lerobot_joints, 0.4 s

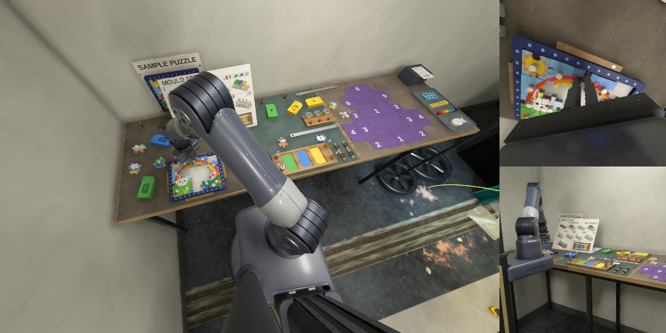R joints -43 57 74 -1 49 -1, 459 355 34, 0 -1 -100, 70 -71 1, 10. Torso joints 524. Base. Camera 25 145 732, 46 -7 -89, -15 -99 0
{"j1.pos": -42.8, "j2.pos": 56.8, "j3.pos": 73.8, "j4.pos": -1.3, "j5.pos": 49.0, "j6.pos": -0.8, "grip.pos": 9, "t1.pos": 523.7, "forward.pos": 0.0, "left.pos": 0.0, "turn_left.pos": 0.0}

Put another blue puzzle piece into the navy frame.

{"j1.pos": -42.8, "j2.pos": 56.9, "j3.pos": 73.7, "j4.pos": -1.3, "j5.pos": 49.2, "j6.pos": -0.8, "grip.pos": 24, "t1.pos": 523.7, "forward.pos": 0.0, "left.pos": 0.0, "turn_left.pos": 0.0}
